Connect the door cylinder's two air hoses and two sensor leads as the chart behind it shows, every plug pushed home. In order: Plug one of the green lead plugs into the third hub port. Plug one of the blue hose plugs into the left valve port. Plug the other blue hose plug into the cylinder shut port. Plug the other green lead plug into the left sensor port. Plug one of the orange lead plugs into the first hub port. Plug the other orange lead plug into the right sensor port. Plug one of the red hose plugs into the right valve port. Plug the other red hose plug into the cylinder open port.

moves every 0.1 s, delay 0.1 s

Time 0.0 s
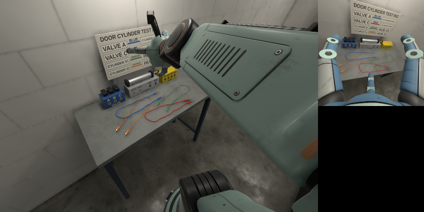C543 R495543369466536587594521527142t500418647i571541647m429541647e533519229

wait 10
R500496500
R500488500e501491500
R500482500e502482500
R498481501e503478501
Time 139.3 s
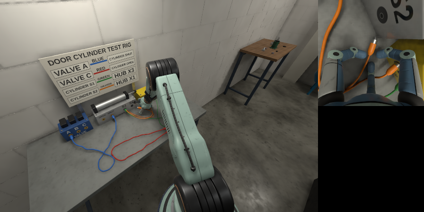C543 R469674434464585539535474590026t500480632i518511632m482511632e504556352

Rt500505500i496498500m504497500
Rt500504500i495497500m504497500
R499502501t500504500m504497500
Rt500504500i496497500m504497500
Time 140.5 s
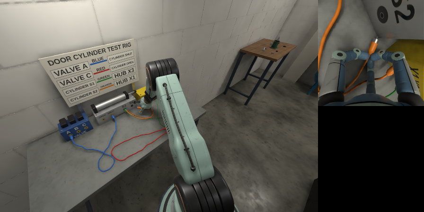C543 R468674434464585539535474590003t500486633i506503634m493503634e504557352

Rt500501500i496498498m505498498
Rt500504498i494497495m506498495
Rt500506497i491496493m509496493
Rt500507496i489495491m511495491
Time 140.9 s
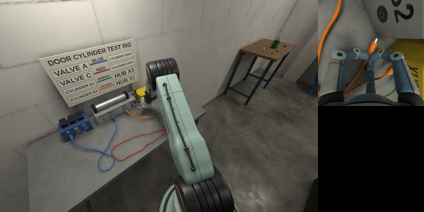C543 R469674434464585539535474590003t500486633i506503635m494502635e504556352

hold
Rm510496493
hold
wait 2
R501500499
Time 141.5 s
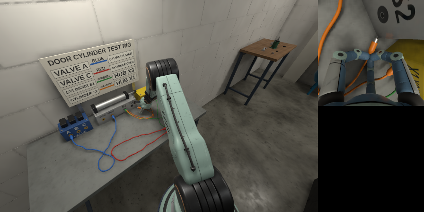C543 R468674434464585539535474590000t500487632i505502634m494502633e504557352

R502499496
R503498492t500505497i492496494m509496494
R503498487t500503498i494497495m507498496
R503499482501499500500i495497496m506498496
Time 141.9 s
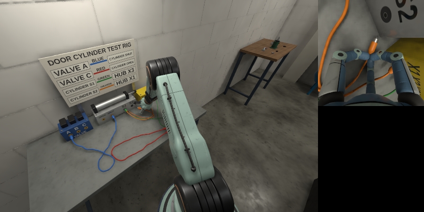C543 R470673432464585539535474590000t500487633i505502634m494502633e504555351

R503500480
R504500480500499501500
R503501483
R502501489
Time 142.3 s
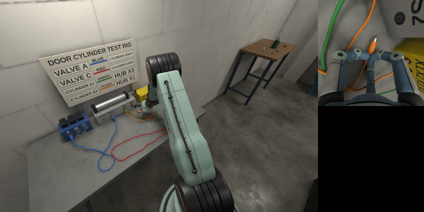C543 R471673423463584539534473590001t500487633i505502634m494502634e505550349

R501500494500500500500
R500500497
hold
hold
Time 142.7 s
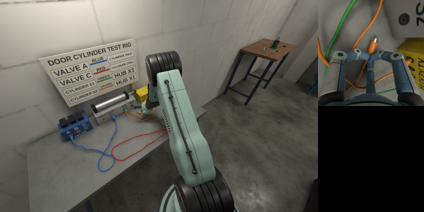C543 R471673421463584539534473590001t500487633i505502634m494502634e505549348

hold
Rt500502499i496498497m504499497
Rt500498499i503502498m498503498
Rt500493500i510507499m490507499
Rt500492500i512508499m488507499
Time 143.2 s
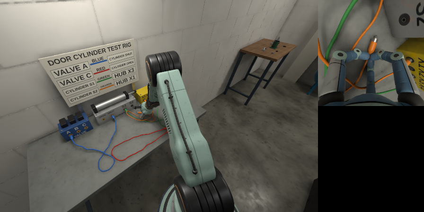C543 R471673421463584539534473590002t500487633i506503634m494503633e505549348

Rt500493500i510506500m489506500
Rt500497500
hold
hold
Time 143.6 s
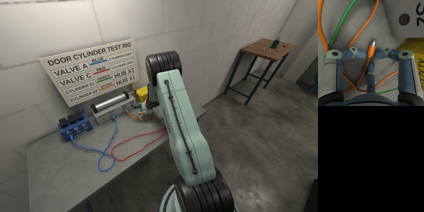C543 R471673421463584539534473590026t500478632i517510633m482510632e505549348

R500499500500498500500
R499499500501494501500m499500501
R498500501501489501500m500500501
R497500501500483501500m501500500
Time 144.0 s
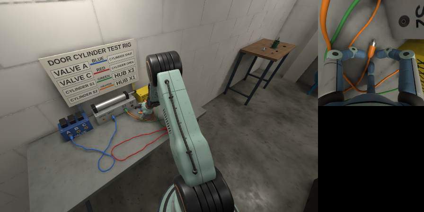C543 R471673421461584538530473591027t500478632i518510633m481511632e505549348

R497500500500480501500
R498500500500480501500
R497500500500481502500
R496500500500482502500
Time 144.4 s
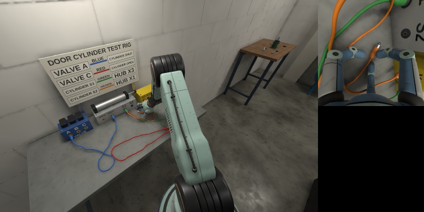C543 R469673421451583526504472596027t500478632i518510633m481511633e508552351

R495500501501485501500
R493500502501491501500
R491500503500496501500
R490501502
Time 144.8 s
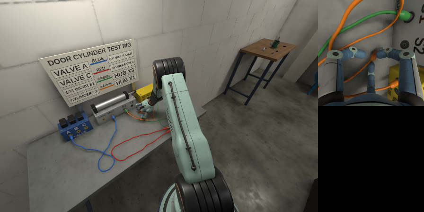C543 R467673421445582516484471594027t500478632i518510633m482511633e510556354

R492501502
R496502502
hold
hold
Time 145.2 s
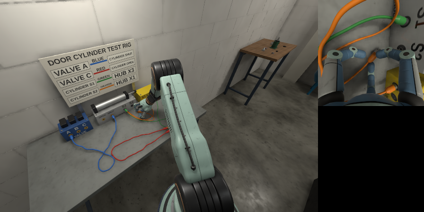C543 R464673422445582515483472594027t500478632i518510633m482511632e508558354

Rm500499500
hold
hold
Rt500500501
hold
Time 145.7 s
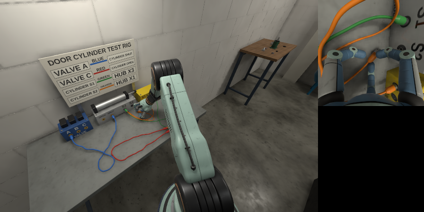C543 R464673422445582514483472594026t500479632i518510633m482511632e508558354

hold
Rm499499500
R500501502500499500500
R500501504500497500500
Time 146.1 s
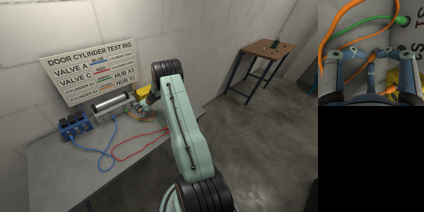C543 R464673422445582514483472594026t500479633i518510633m482511632e508558354

R500500505501497500500m499499501
R500500505501497500500m499500501
R499500505500497500500t500501500
R499501503
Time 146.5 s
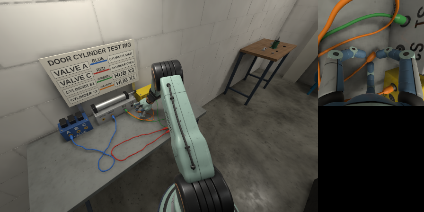C543 R464673423445582512479472593026t500478633i518510633m481510633e508559355

R499501501t500500499
Rm500501500
R499501500
hold
hold
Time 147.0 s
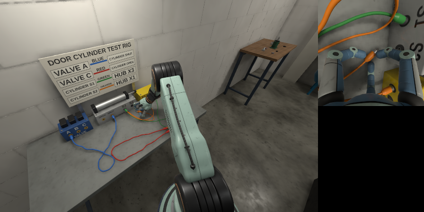C543 R463673424444582511477472593026t500479633i518510633m482511633e508560356

Rt500500501
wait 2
R496501501
R494501502t500505500i496497500m504498500
R496502501
R498502500t500505500i495498500m504497500
Rt500504500i495498500m504497500
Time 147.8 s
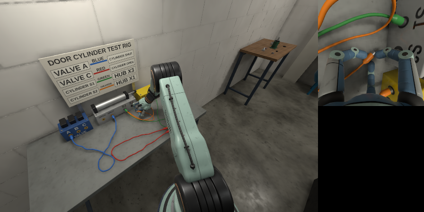C543 R462673424444582511477472593020t500483633i516509633m484510633e508561356

Rt500504500i495498500m504497500
Rt500500499i499499499m501499499
Rt500501498i496497497m504497497
R500501500t500502497i495497496m504497496
R500499500t500502498
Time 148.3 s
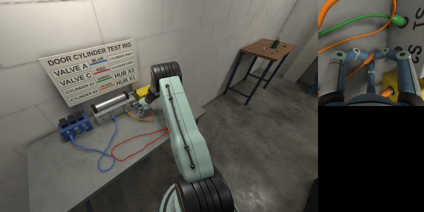C543 R462673424444582511477472593015t500485632i513508633m487508633e507561356

R500495500i497499498
R500490500t500503498i499500500m504497497
R500486500
R500485500i501500501
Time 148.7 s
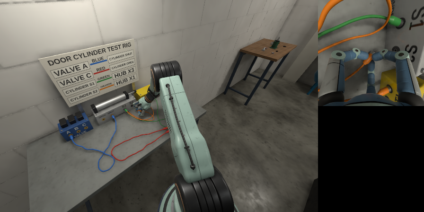C543 R462671424444582511477472593012t500485632i510506630m487508632e508559355

R500487500
R500492500
hold
R500499501
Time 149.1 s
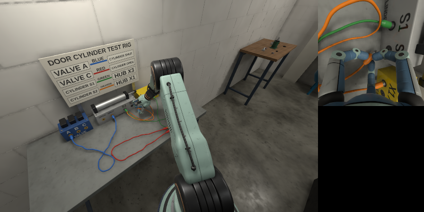C543 R462666424444582511477472593012t500485632i510506630m487508632e508556353

Ri500500501m503496497
hold
hold
R499500500501503501500
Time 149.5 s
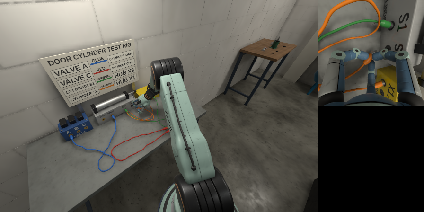C543 R462666424444582511477472593012t500485632i511506631m487508632e508556353

R498500499501506502500
R497499498502510503500i501500501m503495496
R496499498503514504500
R496499498503515505500
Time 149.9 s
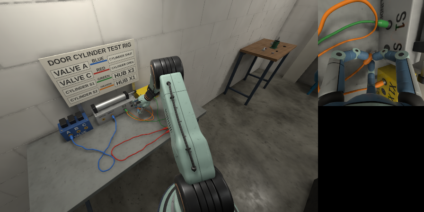C543 R461666424443580518486470594012t500485632i511506631m487508632e508554352

R496499498503516505500
R496500498503516504500
R496499498503515504500
R495499498503515504500
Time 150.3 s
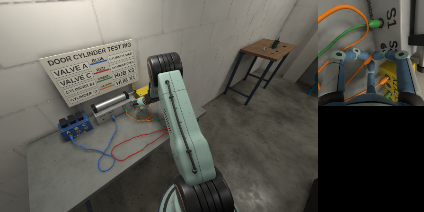C543 R459665424444575535511465593013t500485632i511506631m487508632e505550348

R496500499503516505500
R496500499503516505500
R496499499503516504500
R497499499502512503500
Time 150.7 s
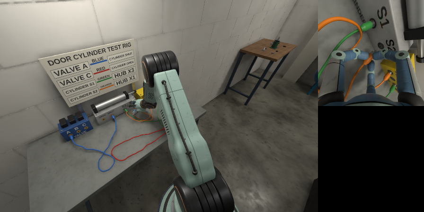C543 R457665424449570550535463586013t500485632i511506631m487508632e501548346

R498500499502507502500
R499500500501504501500
hold
hold
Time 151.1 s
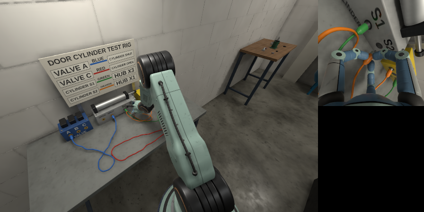C543 R456665423453567558547463580013t500485632i511506631m487508632e499548344

hold
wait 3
R499500502
R497501504
R495502506
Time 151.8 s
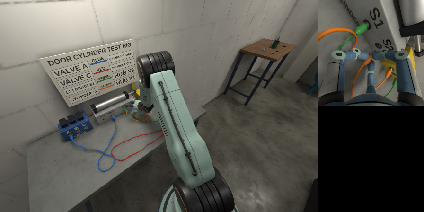C543 R456664424454567558547463580013t500485632i511506631m487508632e499548344

R494502508
R494501508500501500500
R495501506
R496500504
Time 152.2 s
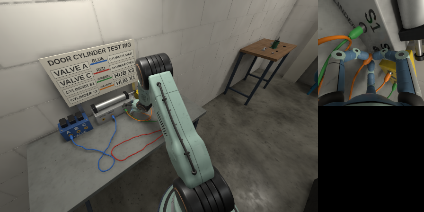C543 R453665427454567558547463580013t500485632i511506631m487508632e497550345

R498500502
Rt500504497i501501501m505495496
Rt500505497i500501501m505494496
Rt500505496m506494495
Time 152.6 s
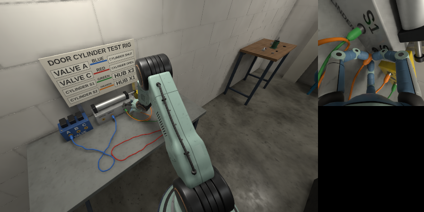C543 R453665428454567559548463580012t500485632i510505631m487507631e497551346

hold
hold
hold
R500500500
R500500499
